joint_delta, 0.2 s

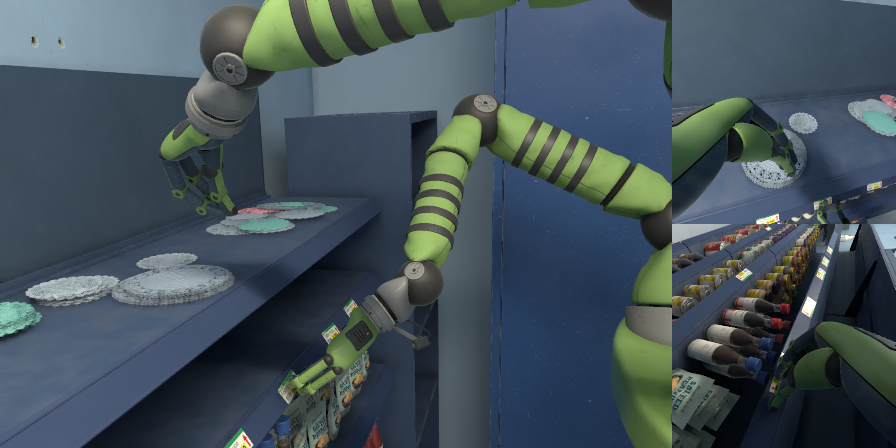R joints -4 57 27 113 23 -41 -129, 672 71 942, 79 -18 -58, 15 98 -11, 25, tips 15 21 147, 23 61 144, 6 61 144. L joints 21 18 21 86 10 40 -4, 698 252 1264, 1 -56 -83, -100 0 -1, 0, tips 15 -35 146, 23 -45 144, 6 -45 143. Torso joints 526. Camera 333 903 1382, 30 -93 -20, -95 -30 -4

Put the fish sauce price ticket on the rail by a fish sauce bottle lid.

R529483516533463502514501t500500500i501502501m500500500 L500499500500500500500500t500496500i500502499m500501500
